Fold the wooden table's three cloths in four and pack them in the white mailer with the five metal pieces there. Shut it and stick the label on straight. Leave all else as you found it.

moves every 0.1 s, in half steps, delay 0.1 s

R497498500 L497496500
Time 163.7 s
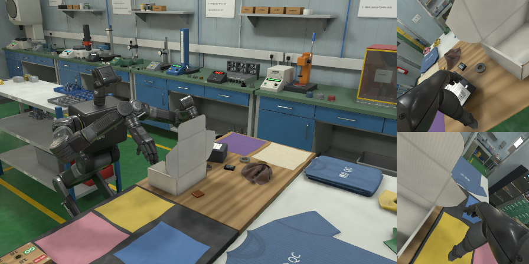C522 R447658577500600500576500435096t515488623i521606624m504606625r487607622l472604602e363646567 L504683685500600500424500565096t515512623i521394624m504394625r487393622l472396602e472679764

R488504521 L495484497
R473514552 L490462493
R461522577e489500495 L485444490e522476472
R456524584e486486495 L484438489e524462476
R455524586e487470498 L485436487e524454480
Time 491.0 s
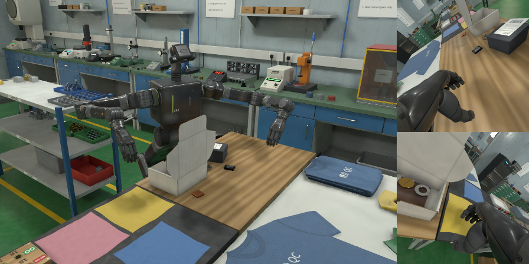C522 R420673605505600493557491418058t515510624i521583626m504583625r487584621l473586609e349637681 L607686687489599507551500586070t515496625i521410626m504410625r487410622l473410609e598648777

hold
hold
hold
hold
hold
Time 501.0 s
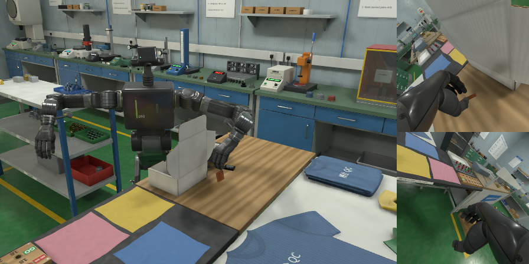C522 R325672612501600491512491401058t515510624i521583626m504583625r487584621l473586609e295637713 L530678598496600506583500556007t515460620i520442622m505435623r487434621l472432609e562644681

hold
Lt499517505
hold
hold
hold
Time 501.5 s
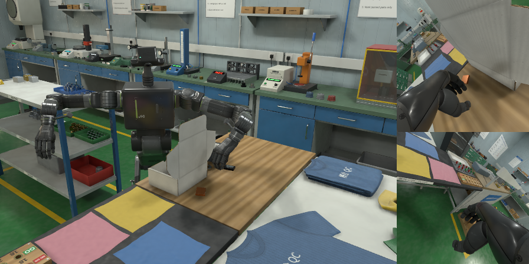C522 R325672612501600491512491401058t515510624i521583626m504583625r487584621l473586609e295637713 L530678598496600506583500556027t515474625i521432626m504432625r487431621l472429609e562644681

hold
hold
hold
hold
Lt500503501i499495501m500502498r500501500
Lt500514502i498484502m501515488r501509497l501504499
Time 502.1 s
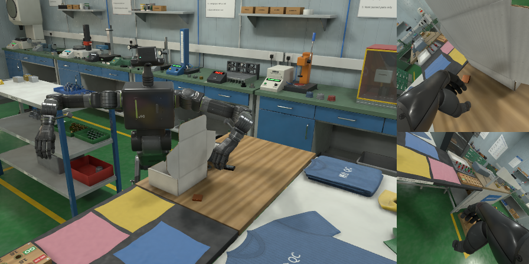C522 R325672612501600491512491401058t515510624i521583626m504583625r487584621l473586609e295637713 L530678598496600506583500556027t515475625i521432626m504432625r487431621l472429609e562644681

Lt500524501i496471500m502524469r502525479l505521490
Lt500532498i495470497m502519462r503529457l507532471
Lt500526497i496479496m501509467r502518455l505526456
Li498490497m501501479r501504467l501510465
Li499496499r500500488
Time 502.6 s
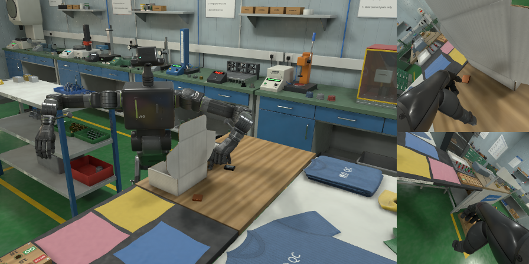C522 R325672612501600491512491401058t515510624i521583626m504583625r487584621l473586609e295637713 L530678598496600506583500556068t515509624i516397624m506456582r490461576l479463573e562644681

Lm500500494l500500496
Lr500499497l501500496
Lr500499497
Lt500493502i500502501
L492502490502494501500t500487502i500507502
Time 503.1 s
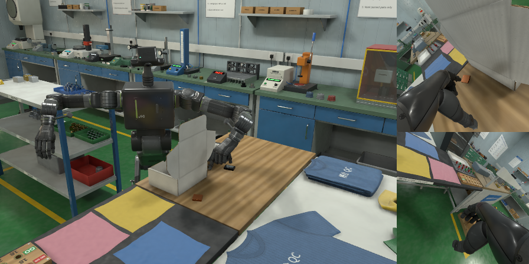C522 R325672612501600491512491401058t515510624i521583626m504583625r487584621l473586609e295637713 L530678598496600506583500556072t515512623i515394624m506456574r490460566l479461560e562644681

L483504479504488505500t500484501i500511501
L474512464507480507500t500488500i500512501
L468516458509476511500t500498499i500508499
L463522455509474511500t500497500i500503500
L462526456509472511500i500504500
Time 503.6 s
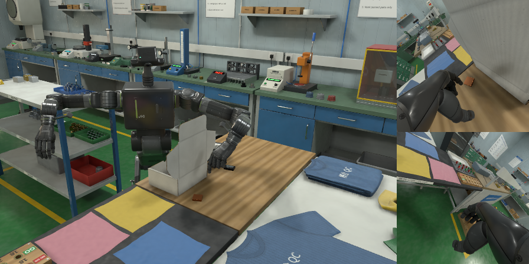C522 R325672612501600491512491401058t515510624i521583626m504583625r487584621l473586609e295637713 L524681592489599510575501566048t515496624i515410625m506456574r490460566l479461560e560646676

L464532458509472511500t500492500i500504500r500500499l500500499
L466534462509472511500t500499500i500500499r500499500
L468536463509472511500t500497500i500502500
L468538465509472511500t500503500i499500500
L467540467508472510500t500502500i500501500
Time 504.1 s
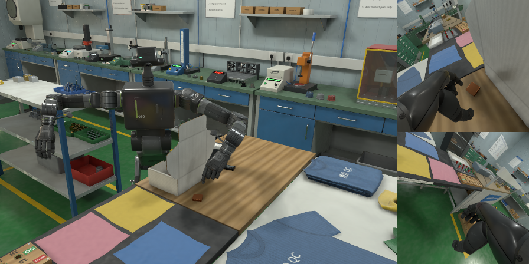C522 R325672612501600491512491401058t515510624i521583626m504583625r487584621l473586609e295637713 L515689582477596515557501582042t515492624i515412625m506456574r490459566l479461559e555651670

L467542470506472509500
L463546476506470509500
L461552483504470508500
L464548489503474507500
L473538493499480504500e498512503
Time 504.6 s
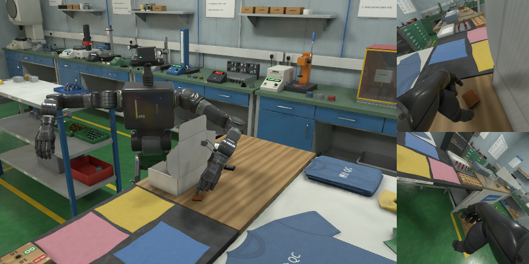C522 R325672612501600491512491401058t515510624i521583626m504583625r487584621l473586609e295637713 L506700576467593513536500593044t515494624i515413625m506456574r490459566l479461559e551656667

L485522497500488503500
hold
hold
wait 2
L502500504499496502500
L502502504499494502500
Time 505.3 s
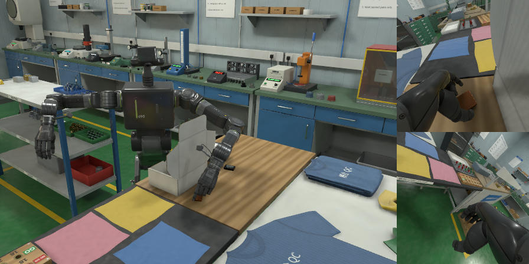C522 R325672612501600491512491401058t515510624i521583626m504583625r487584621l473586609e295637713 L503704576464593511530500596044t515494624i515413625m506456574r490459566l479461559e551658667

L502504504498492503500
L500504503498492503500
L500506503500492503500
L500508503500494503500
L500512503500494503500
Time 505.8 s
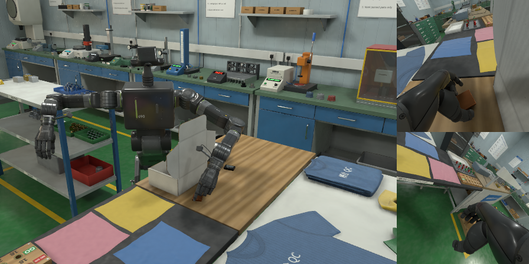C522 R325672612501600491512491401058t515510624i521583626m504583625r487584621l473586609e295637713 L503705576462592508524501597044t515494624i515413625m506456574r490459566l479461559e552659669

L502512501499494502500
L502512501499494502500
L502512501
L502510501
L502500501
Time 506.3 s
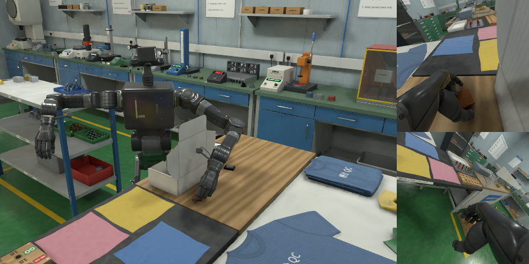C522 R325672612501600491512491401058t515510624i521583626m504583625r487584621l473586609e295637713 L503708576460591506519502598044t515494624i515413625m506456574r490459566l479461559e552660671

hold
Lt499500500
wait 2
Lt499500500
Lt499498500i500503500
Lt499493500i500509500
Lt500489500i500513500
Lt500489500i500512500
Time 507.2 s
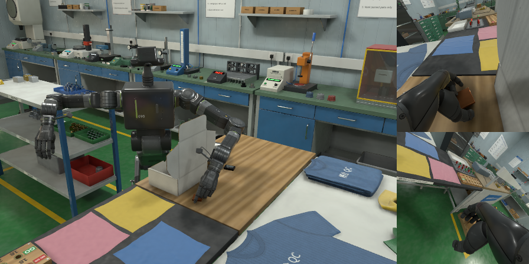C522 R325672612501600491512491401058t515510624i521583626m504583625r487584621l473586609e295637713 L503708577460591506519502598042t515493624i515416625m506456574r490459566l479461559e552660671

Lt500490500i500512500
Lt499491500i500504500
Lt499499500i499500500
Lt500495499i501506499r500500499
Lt500488498i502515497m500500497r500500497l500500498
Lt501482496i503521495l501500497
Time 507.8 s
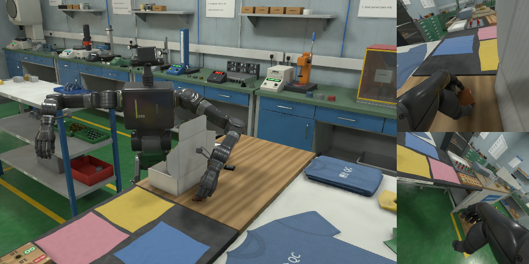C522 R325672612501600491512491401058t515510624i521583626m504583625r487584621l473586609e295637713 L503708577460591506519502598027t516483625i515427625m506456574r490459566l479461559e552660671

Li502519495m500500497r500500497
Lt500481496m500500497r500500497l501499497
Lt500488498i501512497m500500497r500500497
Lt500491499i501509499m500500497r500500497l500500498
Lm500500497r500500497l500500498
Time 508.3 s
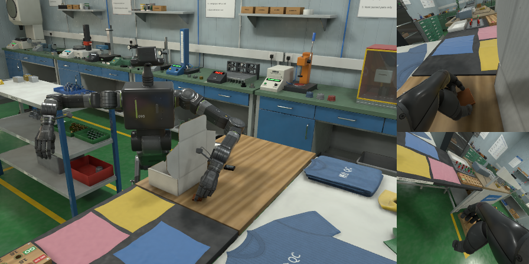C522 R325672612501600491512491401058t515510624i521583626m504583625r487584621l473586609e295637713 L503708577460591506519502598025t516483624i515429625m506456569r490459561l479460555e552660671

Li501510498m500500497l500500498
L503498500500504500500t500492499i500509498m501500497r500499497l500499498
L506498499500508497500i500508498
L511498498499514494500t500493499i501507499m500499499l500499499
L514498498497518491500i501506499r499499500l500499500
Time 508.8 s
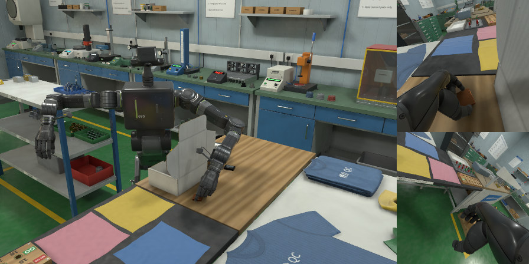C522 R325672612501600491512491401058t515510624i521583626m504583625r487584621l473586609e295637713 L503708576461592507522502598026t516483624i515429625m507456565r490459557l479459552e552660670

L514498498498522489500t500494499m500500501r499499501l500500501
L514498498498524489500m500500502
L512498496498524489500r500500502
L511498498496524488500i500506499m500500502l501500501
L511498498495522487500
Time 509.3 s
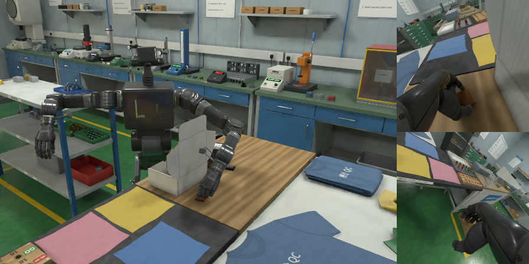C522 R325672612501600491512491401058t515510624i521583626m504583625r487584621l473586609e295637713 L506708576470595511538501592026t516484624i515429625m506455566r490458558l478459553e550659667

L510498500495522487500
L510498500494522488500i501505499
L507498500494522488500l500501501
L507498500492522487500
L504498501492522487500
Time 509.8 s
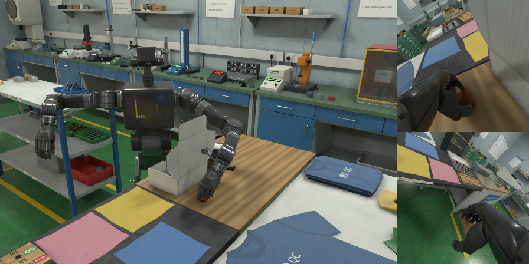C522 R325672612501600491512491401058t515510624i521583626m504583625r487584621l473586609e295637713 L509708576482598511555501584026t516483624i515428625m506456567r490458559l479459554e548658665

L504498501492522487500
L503498502492522487500
L503500502489522488500
L502500504489522488500
L503500502491518489500
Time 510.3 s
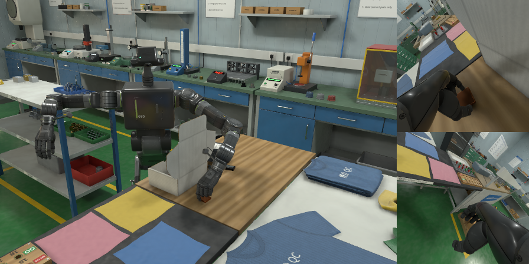C522 R325672612501600491512491401058t515510624i521583626m504583625r487584621l473586609e295637713 L510708575495600505571500571026t516483624i515428625m506456567r490458560l478460554e548658663

L502498504494516491500
L502498501496510495500
hold
hold
hold
